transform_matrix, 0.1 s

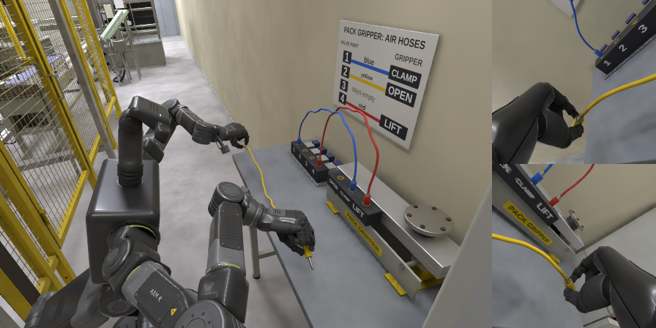R 487 -292 956, 33 -41 -85, 88 -20 44, 2, tips 16 35 124, 16 60 125, 7 45 63, -10 43 56, -22 42 51. L 490 308 938, 33 40 -85, -88 -20 -44, 2, tips 15 -35 124, 16 -59 126, 7 -44 64, -10 -41 57, -22 -41 52. Base. Camera 265 -716 1498, 19 83 -53, 96 -26 -7
right matrix: 0.344 0.877 0.334 0.487 0.893 -0.196 -0.406 -0.292 -0.291 0.438 -0.851 0.956; gripper: 0.002; thumb: 0.016 0.035 0.124; index: 0.016 0.060 0.125; middle: 0.007 0.045 0.063; ring: -0.010 0.043 0.056; little: -0.022 0.042 0.051
left matrix: 0.349 -0.876 0.332 0.490 -0.893 -0.203 0.403 0.308 -0.286 -0.437 -0.853 0.938; gripper: 0.002; thumb: 0.015 -0.035 0.124; index: 0.016 -0.059 0.126; middle: 0.007 -0.044 0.064; ring: -0.010 -0.041 0.057; little: -0.022 -0.041 0.052
base: 0.000 0.000 0.000

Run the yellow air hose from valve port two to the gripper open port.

right matrix: 0.420 0.804 0.421 0.494 0.896 -0.295 -0.332 -0.284 -0.143 0.517 -0.844 0.973; gripper: 0.000; thumb: 0.017 0.046 0.120; index: 0.018 0.049 0.121; middle: 0.006 0.045 0.063; little: -0.021 0.042 0.051
left matrix: 0.424 -0.800 0.424 0.498 -0.894 -0.294 0.339 0.304 -0.147 -0.522 -0.840 0.948; gripper: 0.000; thumb: 0.017 -0.050 0.119; index: 0.019 -0.043 0.120; middle: 0.007 -0.045 0.063; ring: -0.010 -0.043 0.056; little: -0.021 -0.041 0.051
